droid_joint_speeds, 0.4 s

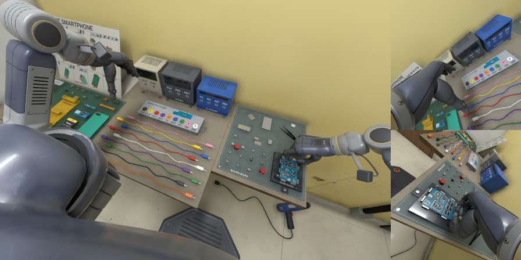R joints 63 70 -91 82 107 -74 -75, 455 -224 23, 0 4 -100, 2 100 4, 4, tips 18 33 106, 18 59 108, 6 45 64, -10 42 57, -22 42 52. L joints 85 68 -45 114 73 -102 12, 390 392 236, 0 0 -100, -100 0 0, 96, tips 15 12 123, 21 -106 124, 4 -106 125, -13 -107 122, -28 -104 102. Torso joints 523. Base. Camera 99 27 571, 52 21 -83, 37 -93 0

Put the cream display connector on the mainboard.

[0.00, 0.00, 0.00, 0.00, 0.00, 0.00, 0.00, 0.97, 0.000, -0.008, 0.005, -0.002, 0.012, 0.005, 0.000, 0.000, 0.000, 0.000, 0.000, 0.000, 0.000, 0.000, 0.000, 0.00, 0.00, 0.00, 0.00, 0.00, 0.00, 0.00, 0.00, 0.000, 0.000, 0.000, 0.000, 0.000, 0.000, 0.000, 0.000, 0.000, 0.000, 0.000, 0.000, 0.000, 0.000, 0.000, 0.000, 0.000, 0.000, 0.000]
